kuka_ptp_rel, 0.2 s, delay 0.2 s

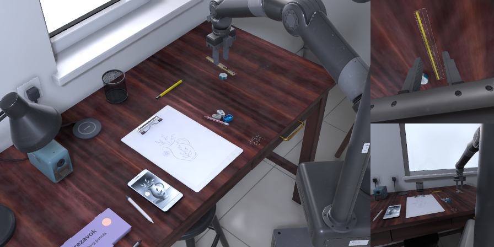R joints -28 63 7 54 -7 63 -3, 705 397 35, -1 0 -100, 61 -79 -1, 38. Camera -859 551 1207, 72 0 -69, -4 -100 -4

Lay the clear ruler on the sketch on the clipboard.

PTP_REL {A1 0.00, A2 0.61, A3 -0.03, A4 -0.11, A5 -0.04, A6 -0.50, A7 -0.01}
